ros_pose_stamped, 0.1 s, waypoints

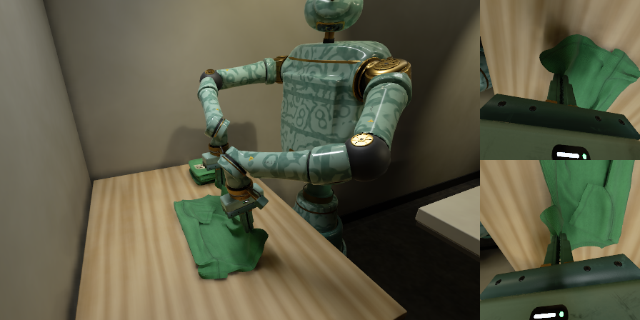R 421 -56 109, -4 -1 -100, 100 3 -4, 4. L 434 183 87, -18 1 -98, 98 -3 -18, 4. Base. Camera 717 712 560, -40 -82 -40, -90 44 0
right_pose: {position: {x: 0.4205, y: -0.0561, z: 0.1087}, orientation: {x: -0.698, y: -0.716, z: 0.016, w: 0.010}}
right_gripper: {position: 0.0040}
left_pose: {position: {x: 0.4339, y: 0.1827, z: 0.0866}, orientation: {x: -0.716, y: -0.692, z: 0.064, w: 0.066}}
left_gripper: {position: 0.0037}
base: {forward: 0.0000, left: 0.0000, turn_left: 0.000}

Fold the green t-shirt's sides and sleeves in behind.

right_pose: {position: {x: 0.4256, y: -0.0569, z: 0.1011}, orientation: {x: -0.674, y: -0.737, z: 0.036, w: 0.024}}
right_gripper: {position: 0.0057}
left_pose: {position: {x: 0.4170, y: 0.1836, z: 0.0733}, orientation: {x: -0.715, y: -0.691, z: 0.072, w: 0.072}}
left_gripper: {position: 0.0000}
base: {forward: 0.0001, left: 0.0000, turn_left: 0.000}
